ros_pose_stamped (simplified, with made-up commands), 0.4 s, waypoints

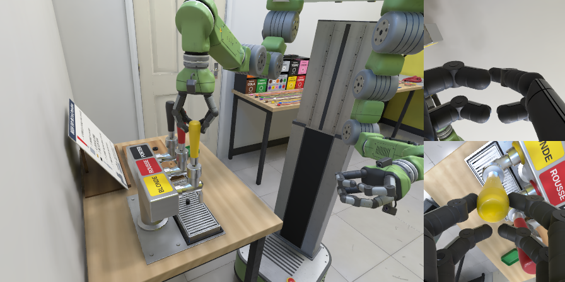R 626 -83 359, 0 0 -100, 68 -73 0, 26, tips 18 -22 146, 18 20 146, -18 11 143, -18 -10 142. L 521 280 285, 92 -36 -16, 40 85 35, 0, tips 0 0 147, 18 -11 108, -18 -11 108, -18 11 108. Base. Camera 1010 352 605, -64 -62 -45, -71 70 4
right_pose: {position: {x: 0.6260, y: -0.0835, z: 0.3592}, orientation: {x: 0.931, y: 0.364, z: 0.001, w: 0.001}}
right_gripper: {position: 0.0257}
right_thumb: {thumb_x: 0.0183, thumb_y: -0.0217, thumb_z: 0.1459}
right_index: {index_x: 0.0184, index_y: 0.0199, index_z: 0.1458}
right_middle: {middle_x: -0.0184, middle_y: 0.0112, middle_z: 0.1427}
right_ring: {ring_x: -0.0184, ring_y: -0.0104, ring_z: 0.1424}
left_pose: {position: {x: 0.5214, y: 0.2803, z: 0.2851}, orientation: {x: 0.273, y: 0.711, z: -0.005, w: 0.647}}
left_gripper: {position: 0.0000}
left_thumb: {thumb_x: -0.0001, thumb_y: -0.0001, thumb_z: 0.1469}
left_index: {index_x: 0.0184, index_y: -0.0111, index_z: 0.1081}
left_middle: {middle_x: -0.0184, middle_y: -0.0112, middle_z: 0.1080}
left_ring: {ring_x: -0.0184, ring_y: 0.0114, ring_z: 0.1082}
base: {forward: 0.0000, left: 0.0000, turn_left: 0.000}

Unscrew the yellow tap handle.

right_pose: {position: {x: 0.6299, y: -0.0855, z: 0.3599}, orientation: {x: 0.888, y: 0.460, z: 0.000, w: 0.001}}
right_gripper: {position: 0.0091}
right_thumb: {thumb_x: 0.0184, thumb_y: 0.0099, thumb_z: 0.1306}
right_index: {index_x: 0.0184, index_y: -0.0217, index_z: 0.1223}
right_middle: {middle_x: -0.0184, middle_y: -0.0197, middle_z: 0.1252}
right_ring: {ring_x: -0.0184, ring_y: 0.0192, ring_z: 0.1257}
left_pose: {position: {x: 0.5218, y: 0.2803, z: 0.2849}, orientation: {x: 0.273, y: 0.712, z: -0.006, w: 0.647}}
left_index: {index_x: 0.0184, index_y: -0.0117, index_z: 0.1087}
left_middle: {middle_x: -0.0184, middle_y: -0.0118, middle_z: 0.1078}
left_ring: {ring_x: -0.0184, ring_y: 0.0114, ring_z: 0.1087}
base: {forward: 0.0001, left: 0.0002, turn_left: 0.000}
